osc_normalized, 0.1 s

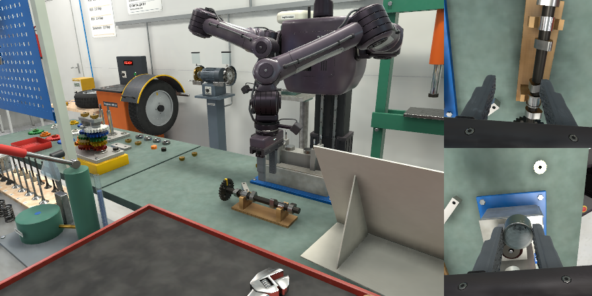R 345 -79 1031, 0 0 -100, -100 1 0, 33. L 557 51 978, 0 0 -100, 100 0 0, 51. Base. Camera 1321 496 1360, -74 -59 -32, -61 79 -5

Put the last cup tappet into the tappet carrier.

[0.025, 0.070, 0.002, 0.000, 0.000, 0.000, 0.99, 0.059, -0.052, -0.025, 0.000, 0.000, 0.000, 0.08, 0.000, 0.000, 0.000]
